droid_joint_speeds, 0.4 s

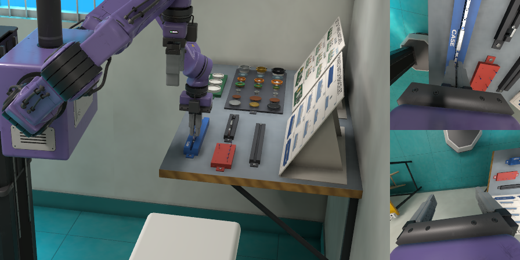R joints 138 46 83 103 76 141 -173, 387 -173 391, 0 0 -100, 0 100 0, 94. L joints 145 50 17 125 -57 -63 -29, 406 277 51, 0 0 -100, 100 -7 0, 7. Torso joints 714. Base. Camera 530 -1562 868, -6 91 -40, 100 8 3

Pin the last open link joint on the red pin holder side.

[0.00, 0.00, 0.00, 0.00, 0.00, 0.00, 0.00, 0.00, 0.04, 0.01, 0.00, 0.01, 0.04, -0.03, -0.01, 0.85, 0.000, 0.000, 0.000, 0.000]
